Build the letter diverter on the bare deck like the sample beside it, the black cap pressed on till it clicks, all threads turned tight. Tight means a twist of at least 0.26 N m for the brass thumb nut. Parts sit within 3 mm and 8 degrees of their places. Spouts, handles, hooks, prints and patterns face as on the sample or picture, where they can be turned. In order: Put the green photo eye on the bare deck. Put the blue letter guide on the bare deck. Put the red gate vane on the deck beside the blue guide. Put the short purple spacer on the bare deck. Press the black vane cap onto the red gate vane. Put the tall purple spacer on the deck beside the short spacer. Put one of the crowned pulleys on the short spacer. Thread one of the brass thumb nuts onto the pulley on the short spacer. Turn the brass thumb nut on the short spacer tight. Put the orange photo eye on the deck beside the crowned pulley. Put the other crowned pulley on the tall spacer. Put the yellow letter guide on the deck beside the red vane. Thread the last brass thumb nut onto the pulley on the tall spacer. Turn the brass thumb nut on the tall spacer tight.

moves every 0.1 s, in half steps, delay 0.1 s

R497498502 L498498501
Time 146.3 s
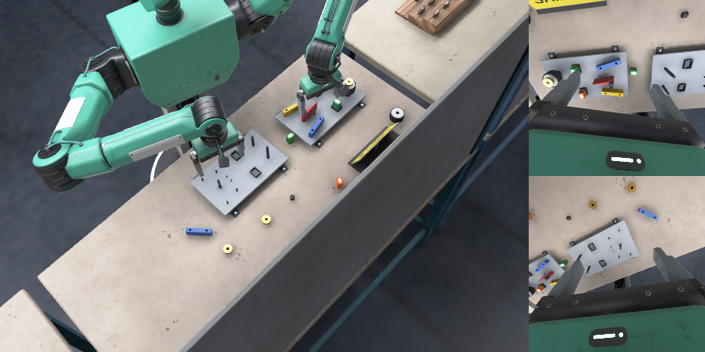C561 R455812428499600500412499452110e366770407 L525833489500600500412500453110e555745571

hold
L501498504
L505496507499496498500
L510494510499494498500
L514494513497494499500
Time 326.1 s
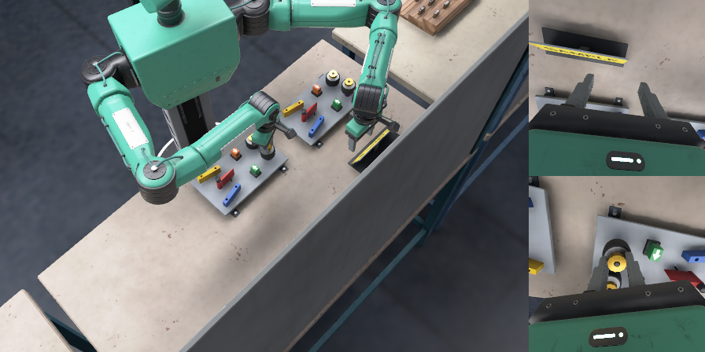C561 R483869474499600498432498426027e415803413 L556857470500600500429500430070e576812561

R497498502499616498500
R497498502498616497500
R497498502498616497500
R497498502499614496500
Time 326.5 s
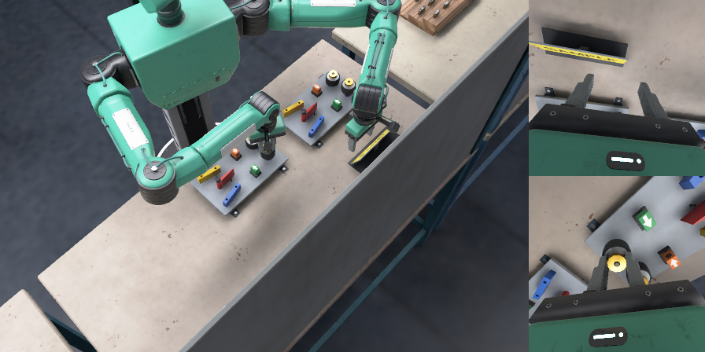C561 R483869474499600498400498495027e415803413 L556857470500600500429500430070e576812561

R497498502499616496500e501494502
R498498501499616496500
R498498501499618496500
R498498501499618496500
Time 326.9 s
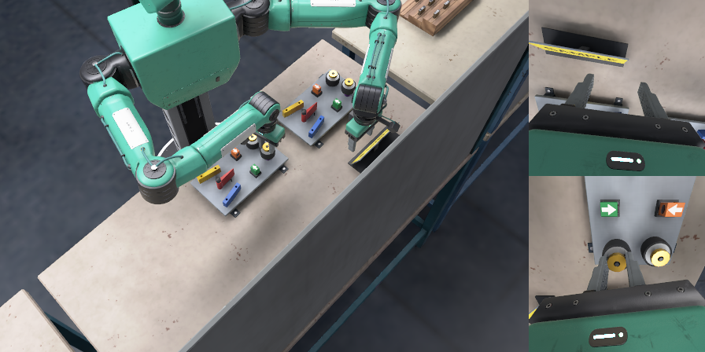C561 R483869474498600499433499574027e415802413 L556857471500600500429500430070e576813561

R498498501497616495500
R498498501497616495500
R498498501498618497500
R498498501498616497500
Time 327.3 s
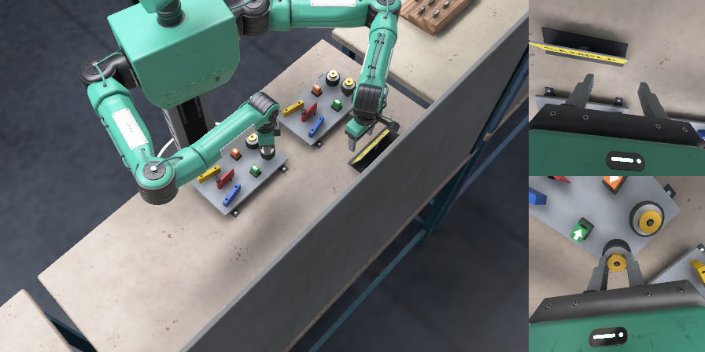C561 R483869474499600499526501597027e415803413 L556857470500600500429500430070e576813561

R500498500498618497500
R500498500498616497500
R500498500498614497500
R499498498498616497500
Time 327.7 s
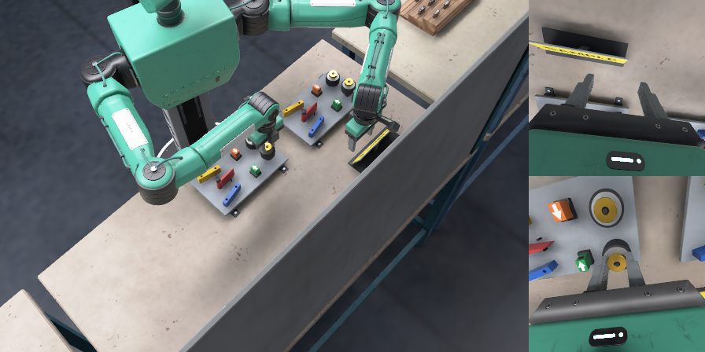C561 R483869474499600499586501552027e415803413 L556857471500600500429500430070e576813561

R497498499499592498500
R497498499500546500500
hold
hold
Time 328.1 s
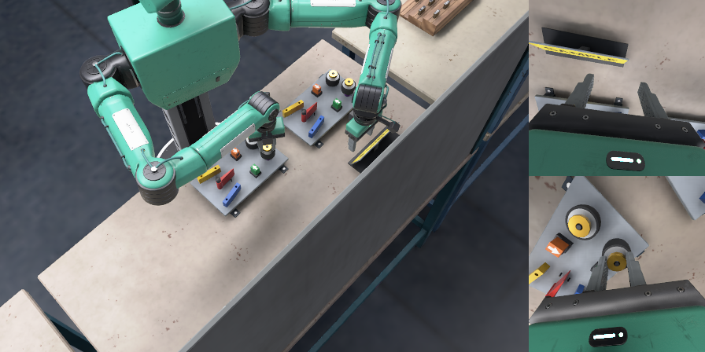C561 R483869474499600499599501515028e415804413 L556857471500600500429500430070e576813561

R498498501500506500510
hold
hold
hold
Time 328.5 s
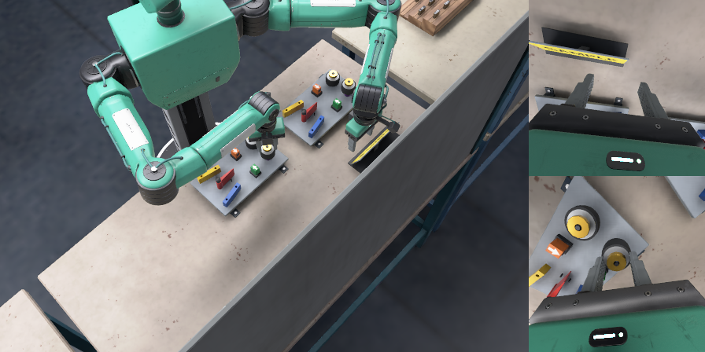C561 R484869474499600499599501513038e415804413 L556857470500600500429500430070e576813561

R496494501
R494474499
R491450494499500498540
R478432479499500498540
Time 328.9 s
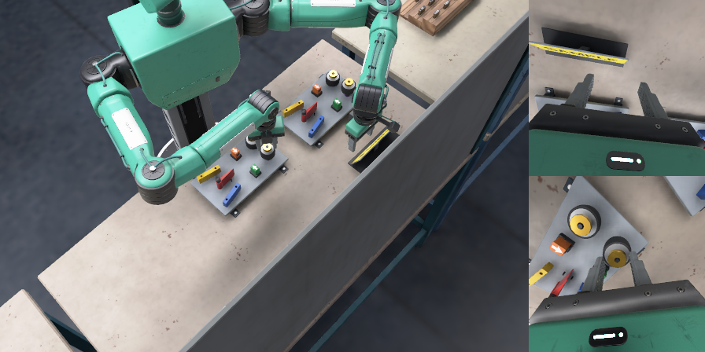C561 R483864473500600498599501512045e414800413 L556858470500600500429500430070e576813561

R459426462500500500540
R446430447500500500534
R438438436
R436444432503500501500
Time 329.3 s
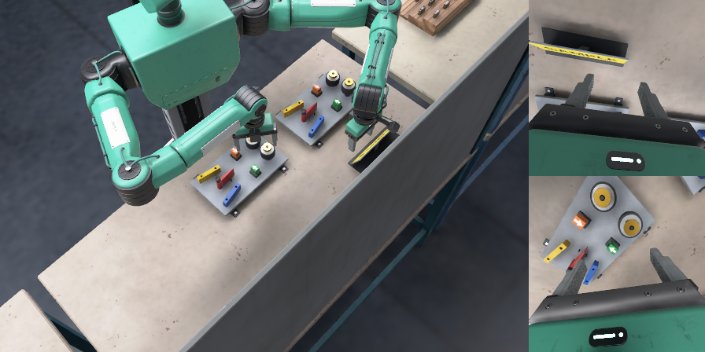C561 R471848460500600499599500512100e398793407 L556857470500600500429500430070e576813561

R436448435
R438450436
R444460444500500500500
R458476456
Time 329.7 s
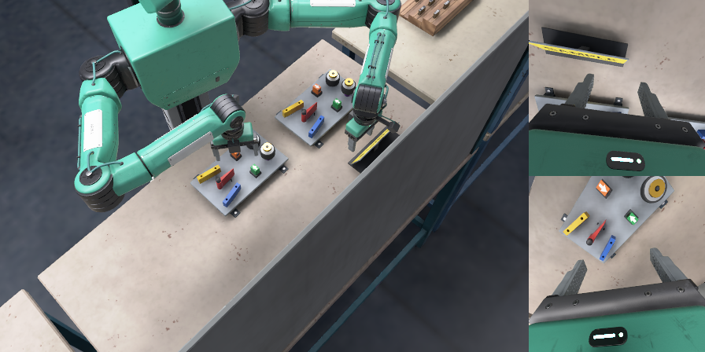C561 R459838447500600500599500512100e379790403 L556857471500600500429500430070e576813561

R471494472
R484502487
hold
R498498501
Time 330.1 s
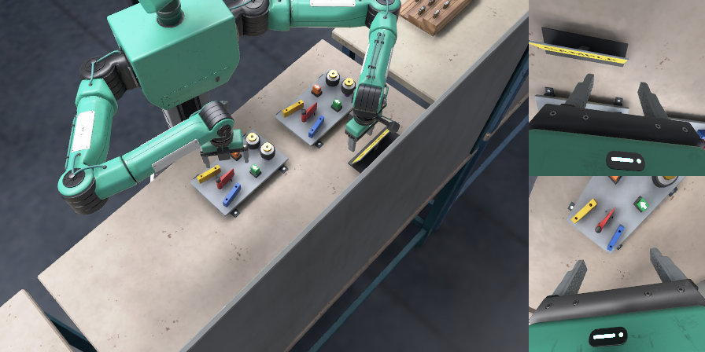C561 R456838444500600500599500512100e373790402 L556858470500600500429500430070e576813561

R498498501
hold
hold
hold
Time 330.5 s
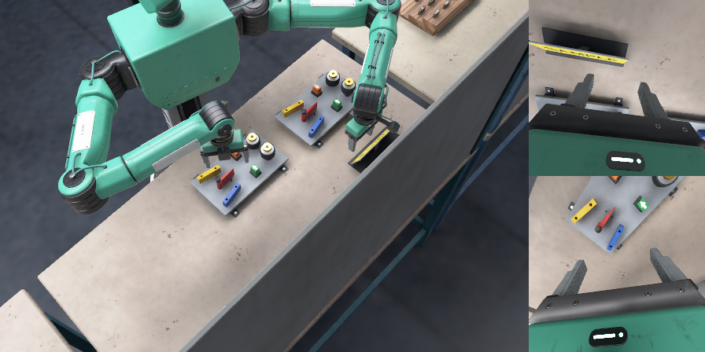C561 R456838444500600500599500512100e373790402 L556857470500600500429500430070e576813561

hold
hold
hold
hold
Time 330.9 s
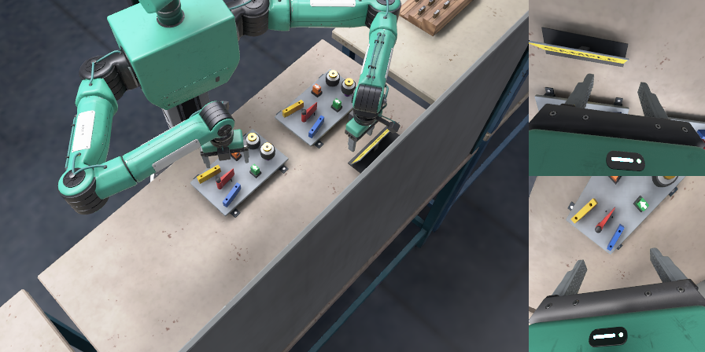C561 R456838444500600500599500512100e373790402 L556857470500600500429500430070e576813561

done
